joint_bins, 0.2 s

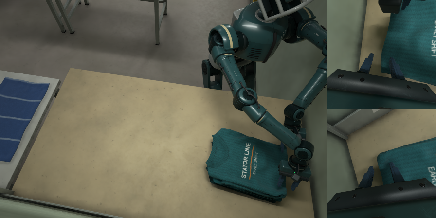R joints 87 8 -91 35 -115 68 71, 729 -169 920, 46 -19 -87, -58 -80 -13, 45. L joints 115 -12 -137 73 -89 42 49, 595 -67 922, 59 -4 -81, -55 -76 -36, 45. Torso joints 365. Base. Camera 708 -744 1934, -45 16 -88, 32 95 1

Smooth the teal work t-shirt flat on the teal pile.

134 130 130 130 131 135 125 104 129 138 145 132 121 140 123 104 129 128 128 128
